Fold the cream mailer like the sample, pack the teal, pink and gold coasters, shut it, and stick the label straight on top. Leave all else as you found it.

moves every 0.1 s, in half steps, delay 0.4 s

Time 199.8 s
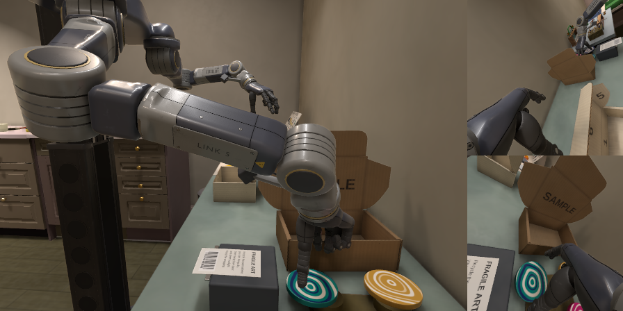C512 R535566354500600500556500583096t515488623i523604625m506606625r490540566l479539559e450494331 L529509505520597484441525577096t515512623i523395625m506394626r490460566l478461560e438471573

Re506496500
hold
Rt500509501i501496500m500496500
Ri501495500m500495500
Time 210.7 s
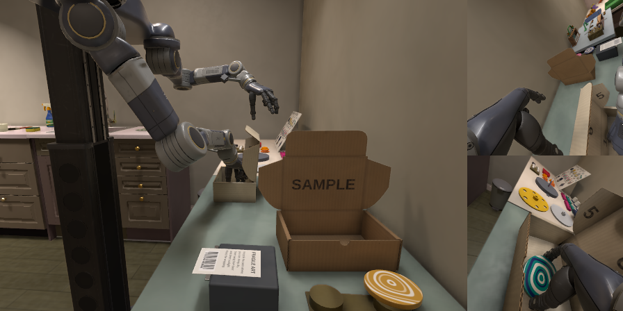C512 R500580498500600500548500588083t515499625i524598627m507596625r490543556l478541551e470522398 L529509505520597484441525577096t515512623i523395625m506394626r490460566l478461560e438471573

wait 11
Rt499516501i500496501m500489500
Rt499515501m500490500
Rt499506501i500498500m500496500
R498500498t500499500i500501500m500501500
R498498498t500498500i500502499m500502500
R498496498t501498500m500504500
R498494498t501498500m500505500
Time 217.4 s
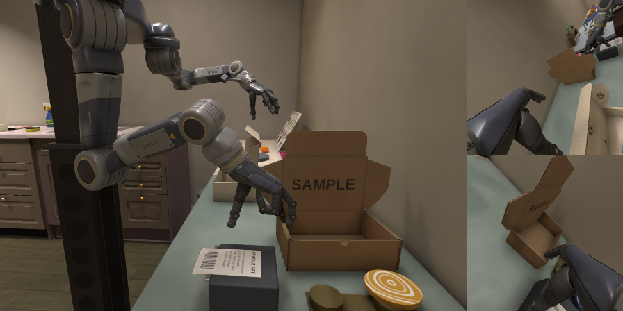C512 R517556371500600500599500511096t516488623i523601626m506606625r490540566l479539560e427534395 L529509505520597484441525577096t515512623i523395625m506394626r490460566l478461560e438471573

R566498427500518500500
R567498429498518500500
R567498429498518498500
R569498429498518498500e558468452
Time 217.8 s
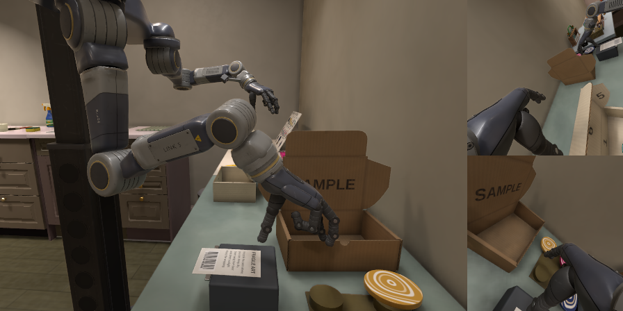C512 R532556355500600501600500496096t516488623i523601626m506606625r490540566l479539560e441532383 L529509505520597484441525577096t515512623i523395625m506394626r490460566l478461560e438471573

R567500431498520498500e558462452
R565504435500520498500e557460460
R563512440500518498500
R558526450498514500500
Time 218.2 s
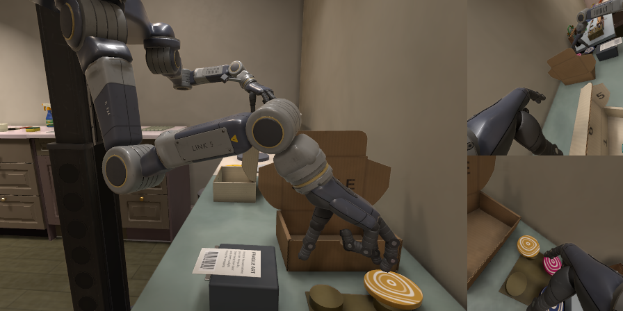C512 R547556339499600500598501483096t516488623i523601626m506606625r490540566l479539560e454526373 L529509505520597484441525577096t515512623i523395625m506394626r490460566l478461560e438471573

R551534462498508500500
R530524478498504498500
hold
hold
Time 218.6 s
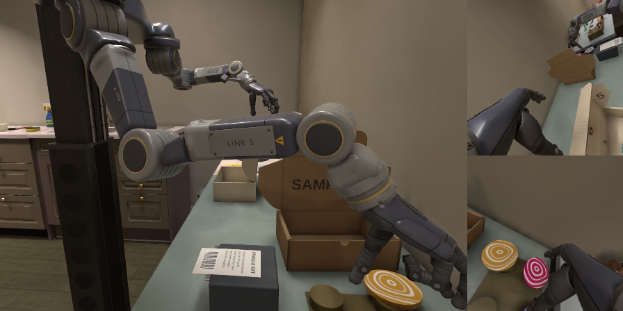C512 R562559326499600501595501470096t516488623i523601626m506606625r490540566l479539560e467517365 L529509505520597484441525577096t515512623i523395625m506394626r490460566l478461560e438471573

hold
hold
hold
hold
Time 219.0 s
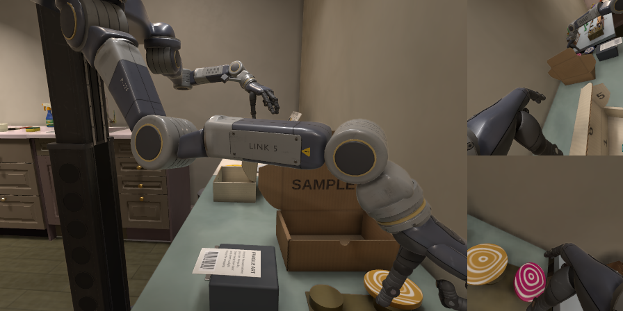C512 R566562323500600500595500468096t516488623i523601626m506606625r490540566l479539560e470514364 L529509505520597484441525577096t515512623i523395625m506394626r490460566l478461560e438471573

hold
hold
hold
hold
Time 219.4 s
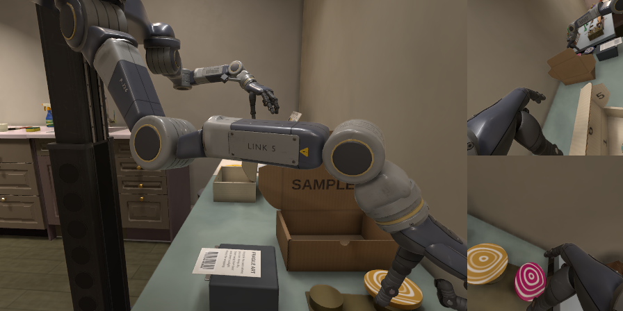C512 R566562324500600500595500468096t516488623i523601626m506606625r490540566l479539560e470514364 L529509505520597484441525577096t515512623i523395625m506394626r490460566l478461560e438471573

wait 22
R498520500
R500540498
R500544500
R498538500
R498538500
R498534500
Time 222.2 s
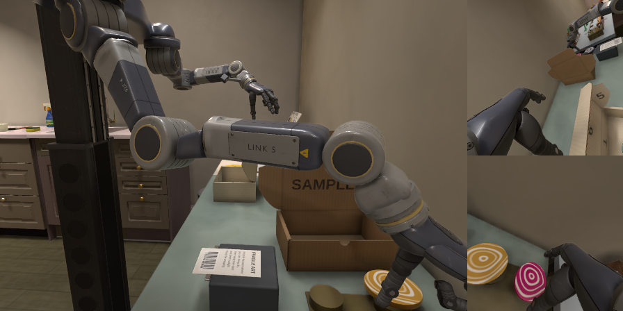C512 R566564324500600500595500468096t516488623i523601626m506606625r490540566l479539560e470514364 L529509505520597484441525577096t515512623i523395625m506394626r490460566l478461560e438471573

R498520500
hold
hold
Rt499503501i501499500m500496500
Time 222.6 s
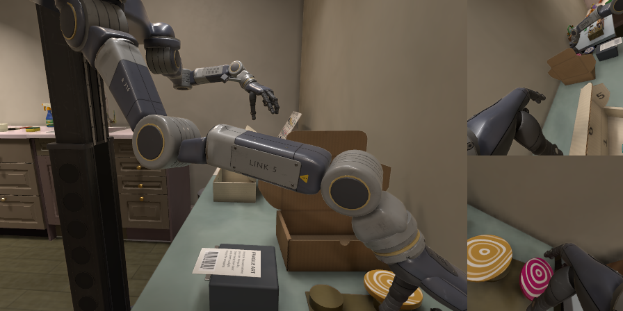C512 R566573323500600500595500468096t516488623i523601626m506606625r490540566l479539560e471513364 L529509505520597484441525577096t515512623i523395625m506394626r490460566l478461560e438471573

Rt499504501i501498500m500495500
Rt500504501i500499499m500495500
Rt500505501i500502499m500495500
Rt500506500i500504498m500495500
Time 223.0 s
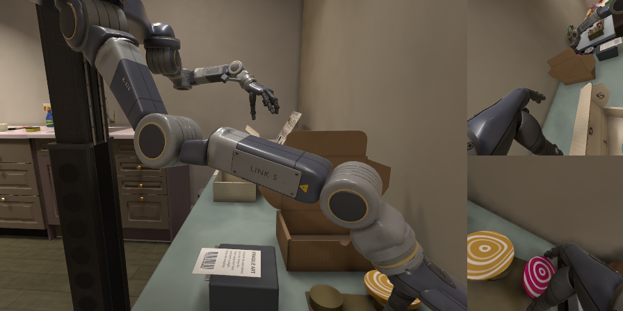C512 R566576323500600500595500468096t515489623i523600626m506606625r490540566l479539560e472513364 L529509505520597484441525577096t515512623i523395625m506394626r490460566l478461560e438471573

Rt500503500i500508498m500495500
Rt500499500m500495500
Rm500495500
Rt500505501i500501500m500499500
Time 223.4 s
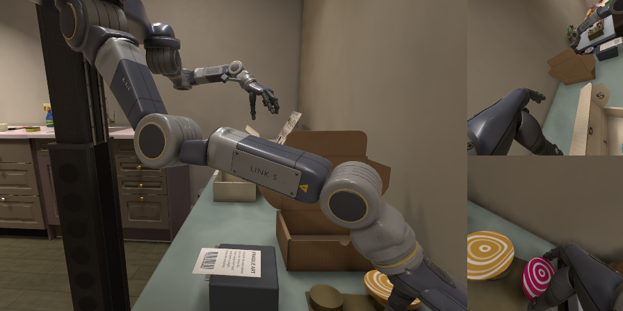C512 R566576323500600500595500468088t515494624i523596627m506599625r490540566l479539560e472513364 L529509505520597484441525577096t515512623i523395625m506394626r490460566l478461560e438471573

Rt500513501i500496501m500497500r500500498l500501498
Rt500520502i500493502m500494500r500500497l500500497
Rt500517501i500493502m500489500l501500497
Ri500494502m500486500r500500497l501500497
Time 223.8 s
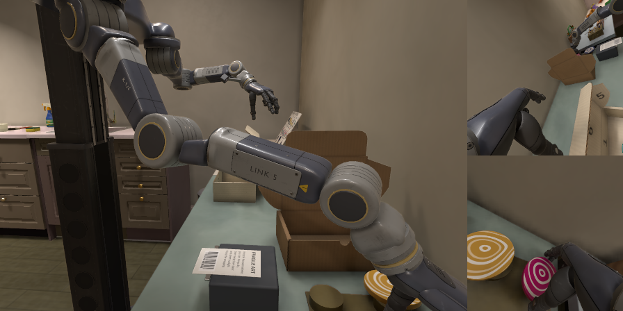C512 R566576323500600500595500468090t515493624i523603625m506594625r490540566l479539560e472513364 L529509505520597484441525577096t515512623i523395625m506394626r490460566l478461560e438471573

Rr500500497
R498498500i500496501l500500498
R498490500t499516501r500500497l500500498
R496482500
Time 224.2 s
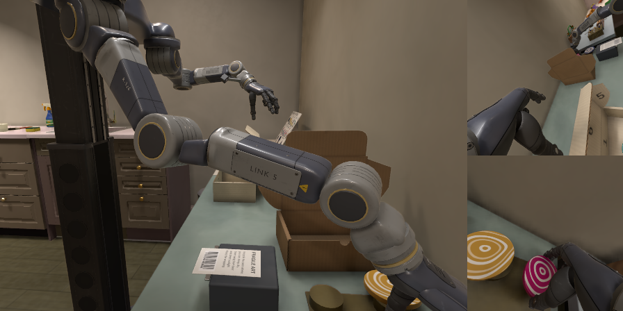C512 R566576323500600500595500468083t515499625i523598627m506597625r490540564l479539557e472513364 L529509505520597484441525577096t515512623i523395625m506394626r490460566l478461560e438471573

R498470500r500501497l500501498
R498462500
R498452500
R496450500r500501498l500501499
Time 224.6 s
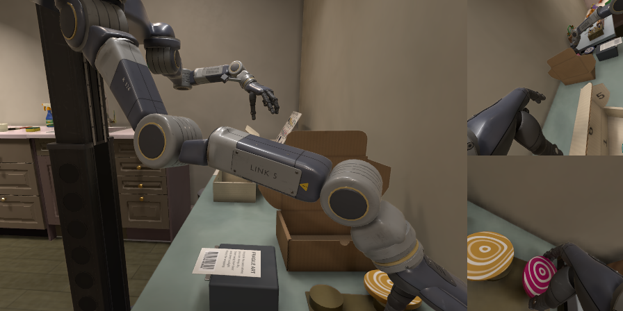C512 R566574323500600500595500468083t515498625i524597627m506596625r490540560l479539554e471513364 L529509505520597484441525577096t515512623i523395625m506394626r490460566l478461560e438471573

R496466500
R498486500
Rr500501499l500501499
hold
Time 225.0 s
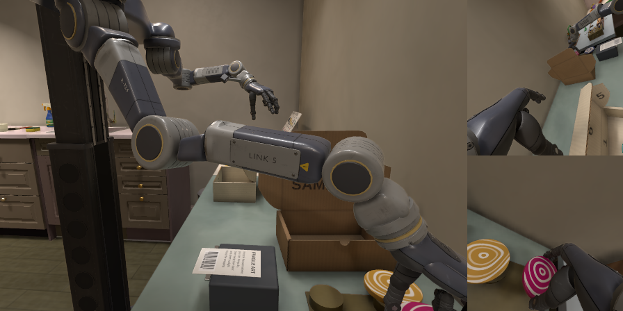C512 R566565323500600500595500468083t515498625i524597627m506596625r490541558l478540552e470514364 L529509505520597484441525577096t515512623i523395625m506394626r490460566l478461560e438471573

hold
hold
hold
hold
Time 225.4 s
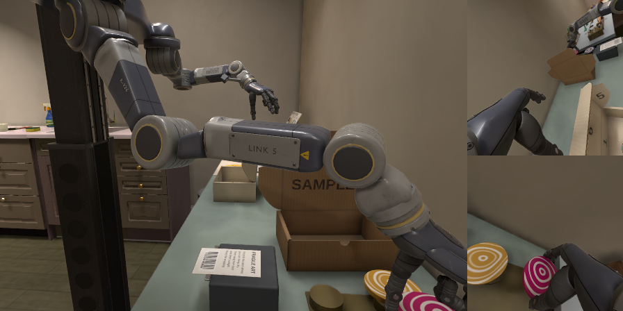C512 R566563323500600500595500468083t515498625i524597627m506596625r490542556l478542551e471513364 L529509505520597484441525577096t515512623i523395625m506394626r490460566l478461560e438471573

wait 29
Ri499497501m501488500r499501500e497496488
Re490492473
Re488488467
Re489486465
Re489484465
Re491482465
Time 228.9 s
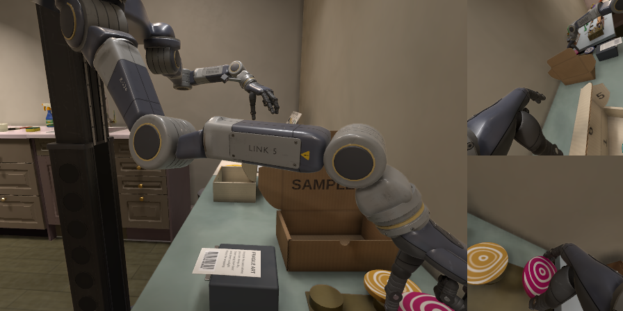C512 R566564323500600500595500468083t515498625i523597627m506596626r490542556l478542551e470513363 L529509505520597484441525577096t515512623i523395625m506394626r490460566l478461560e438471573

Re492480467
Re494476467
Re494474467
Re496472468
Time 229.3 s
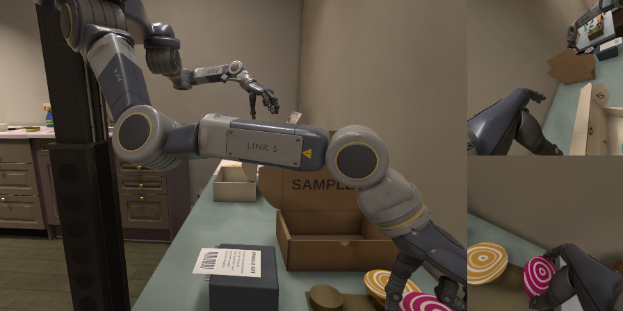C512 R566564323500600500595500468083t515498625i523597627m507596626r490543556l478542551e467511356 L529509505520597484441525577096t515512623i523395625m506394626r490460566l478461560e438471573

Re498470470
Re500468472
Re504466474
R498498502e506464474
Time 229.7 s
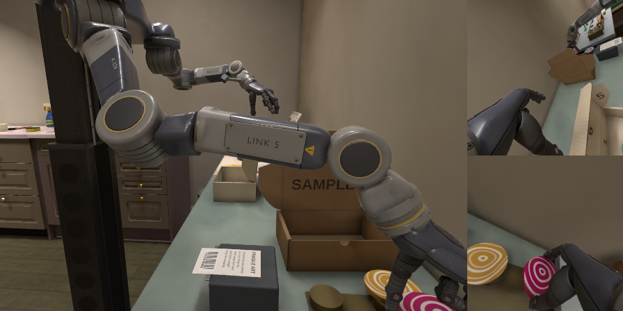C512 R566564323500600500595500468083t515498625i523597627m507596626r490543556l478542551e464505347 L529509505520597484441525577096t515512623i523395625m506394626r490460566l478461560e438471573

Re508462477
Re509462481
Re511460483
Re513460485
